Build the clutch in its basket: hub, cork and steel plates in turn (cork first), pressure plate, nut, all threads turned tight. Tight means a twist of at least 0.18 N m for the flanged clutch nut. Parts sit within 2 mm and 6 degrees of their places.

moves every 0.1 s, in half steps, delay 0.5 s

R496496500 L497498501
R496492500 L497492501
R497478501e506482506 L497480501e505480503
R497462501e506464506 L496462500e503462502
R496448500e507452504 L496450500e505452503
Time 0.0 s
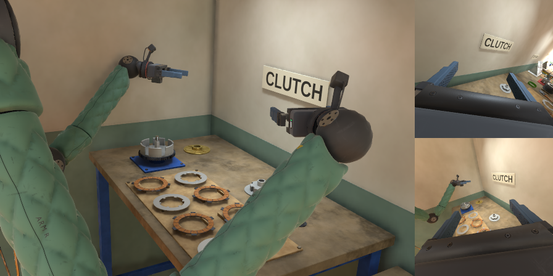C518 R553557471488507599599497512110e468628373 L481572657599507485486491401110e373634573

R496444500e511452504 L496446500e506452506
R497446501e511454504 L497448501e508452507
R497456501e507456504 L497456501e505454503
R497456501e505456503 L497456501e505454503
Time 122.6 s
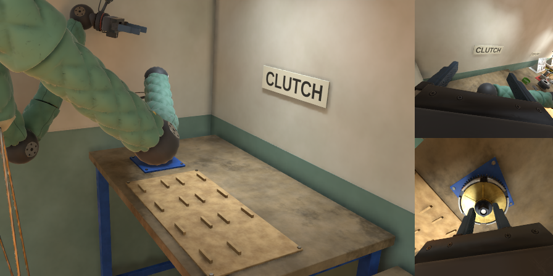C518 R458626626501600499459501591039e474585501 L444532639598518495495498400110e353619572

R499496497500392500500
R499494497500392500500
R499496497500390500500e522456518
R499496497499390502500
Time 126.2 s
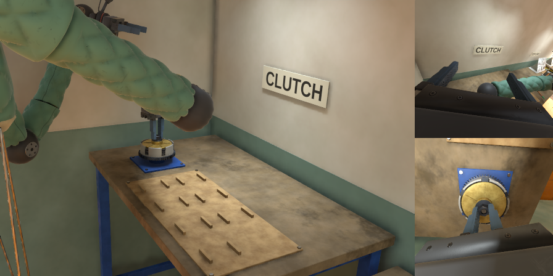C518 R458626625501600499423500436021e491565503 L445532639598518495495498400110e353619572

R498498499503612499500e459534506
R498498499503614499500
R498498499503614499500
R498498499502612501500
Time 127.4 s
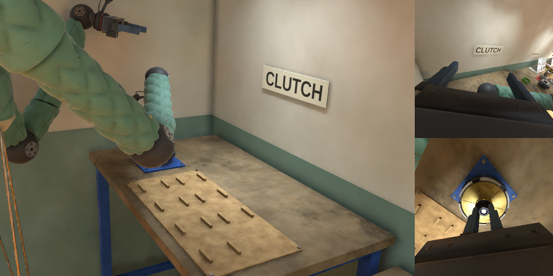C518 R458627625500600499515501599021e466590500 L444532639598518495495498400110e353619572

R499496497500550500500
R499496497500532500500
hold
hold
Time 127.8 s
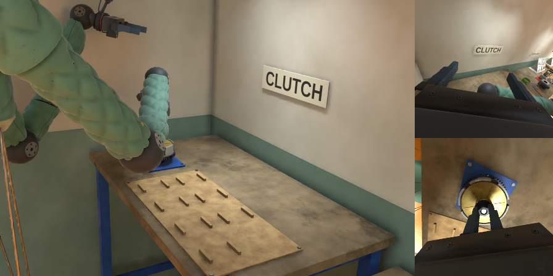C518 R458627625500600500551500586021e460593501 L445532639598518495495498400110e353619572

R499496497500502500518
hold
hold
hold
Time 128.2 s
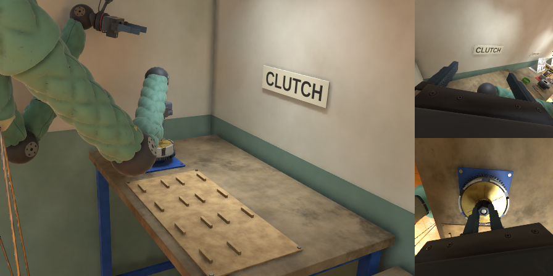C518 R458627625500600499569500572021e457595501 L445532639598518495495498400110e353619572

R499496497
R499484497
R500468496503500499500
R498452487511500497500
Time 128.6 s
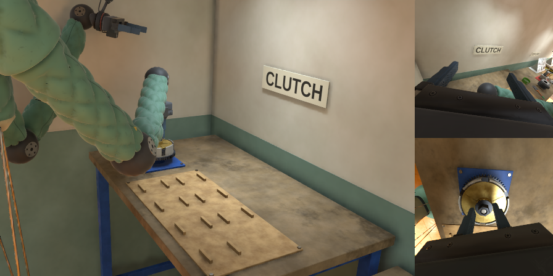C518 R458626626500600499570500572039e456595501 L445532639598518495495498400110e353619572

R494446475519500495505e516514472
R491452464527500493500
R489462456533500492508
R486470452537500492500
R488470453537500492500
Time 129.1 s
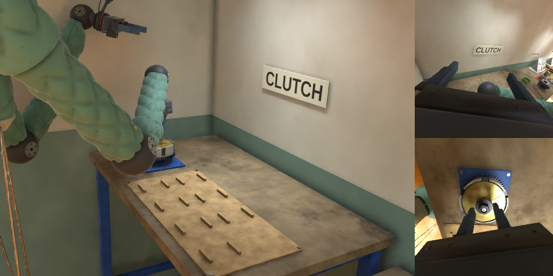C518 R458623625501600501570499572039e457596500 L445532640598518495495498400110e353619572

R490474462531500490500
R490478469526500492503
R493484480516500496500
R496490486511500497500
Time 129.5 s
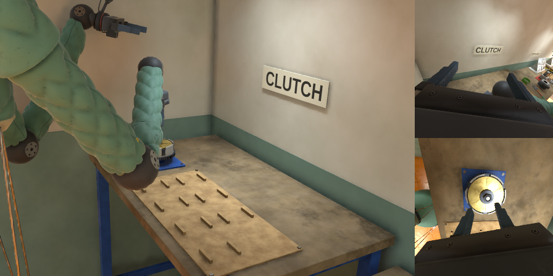C518 R457614619505598518569483570047e460602490 L445532639598518495495498400110e353619572

R498494492e509500493
hold
hold
hold
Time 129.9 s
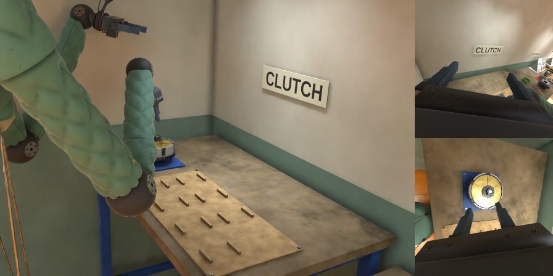C518 R454609611511591541568463564050e460610474 L444532639598518495495498400110e353619572

hold
hold
hold
hold
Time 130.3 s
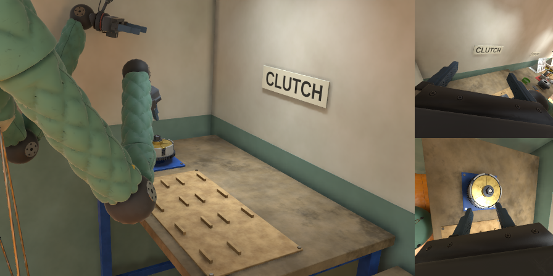C518 R454608610513588545567459562050e460611470 L445532640598518495495498400110e353619572

hold
hold
hold
hold
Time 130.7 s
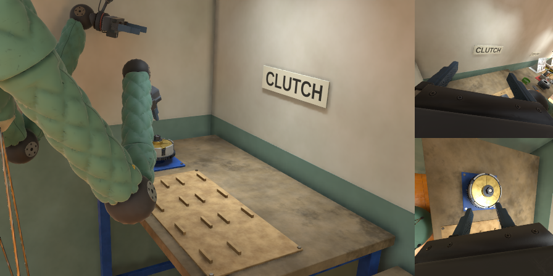C518 R454608610512588545567459562050e460611471 L445532639598518495495498400110e353619572

hold
hold
hold
hold
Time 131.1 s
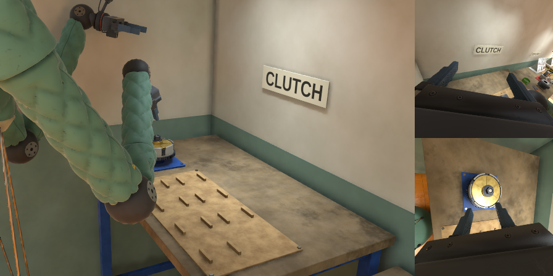C518 R454608610512588545567459562050e460611471 L445532639598518495495498400110e353619572

done
